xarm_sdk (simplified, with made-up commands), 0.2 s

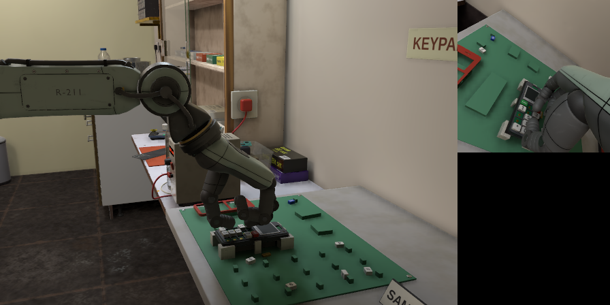R 464 65 35, -4 0 -100, 99 11 -4, 4, tips 23 39 129, 24 73 130, 8 53 88, -13 48 78. Base. Camera 397 -592 342, 7 96 -26, 100 -8 -1
arm.set_servo_cartesian([463.8, 65.3, 35.5, -177.5, -0.2, 96.3])
arm.set_gripper_position(32)
arm.move_thumb(22.5, 39.4, 128.8)
arm.move_index(24.3, 73.1, 130.2)
arm.move_middle(8.3, 52.7, 88.0)
arm.move_ring(-13.3, 48.3, 78.1)
base.move(0.0, 0.0, 0.0)

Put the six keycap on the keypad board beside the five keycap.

arm.set_servo_cartesian([463.9, 65.4, 36.4, -177.6, -0.7, 96.8])
arm.set_gripper_position(46)
arm.move_thumb(22.5, 37.4, 128.8)
arm.move_index(23.3, 75.1, 130.2)
arm.move_middle(8.3, 52.5, 89.5)
arm.move_ring(-13.3, 48.4, 79.7)
